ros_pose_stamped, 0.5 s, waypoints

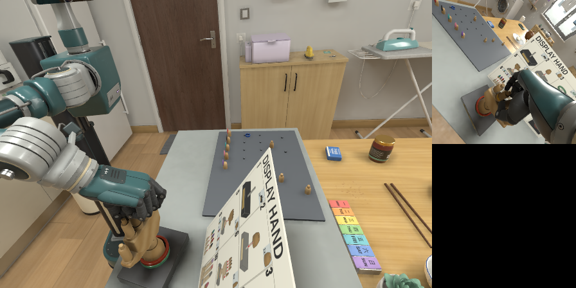R 330 -538 162, 0 -1 -100, 98 18 0, 16, tips 18 25 107, 17 68 108, 6 44 74, -10 40 64, -22 39 58. Base. Camera 498 -838 513, -1 83 -55, 100 -5 -9
pose: {position: {x: 0.3297, y: -0.5384, z: 0.1624}, orientation: {x: 0.638, y: 0.770, z: -0.002, w: 0.002}}
gripper: {position: 0.0156}
thumb: {thumb_x: 0.0176, thumb_y: 0.0254, thumb_z: 0.1066}
index: {index_x: 0.0171, index_y: 0.0681, index_z: 0.1076}
middle: {middle_x: 0.0065, middle_y: 0.0438, middle_z: 0.0736}
ring: {ring_x: -0.0097, ring_y: 0.0396, ring_z: 0.0644}
little: {little_x: -0.0217, little_y: 0.0392, little_z: 0.0584}
base: {forward: 0.0000, left: 0.0000, turn_left: 0.000}

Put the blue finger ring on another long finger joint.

pose: {position: {x: 0.3535, y: -0.4988, z: 0.2027}, orientation: {x: 0.634, y: 0.774, z: -0.001, w: 0.003}}
gripper: {position: 0.0169}
thumb: {thumb_x: 0.0171, thumb_y: 0.0249, thumb_z: 0.1066}
index: {index_x: 0.0170, index_y: 0.0686, index_z: 0.1076}
middle: {middle_x: 0.0060, middle_y: 0.0438, middle_z: 0.0749}
ring: {ring_x: -0.0097, ring_y: 0.0404, ring_z: 0.0652}
little: {little_x: -0.0207, little_y: 0.0392, little_z: 0.0597}
base: {forward: -0.0001, left: 0.0002, turn_left: 0.000}
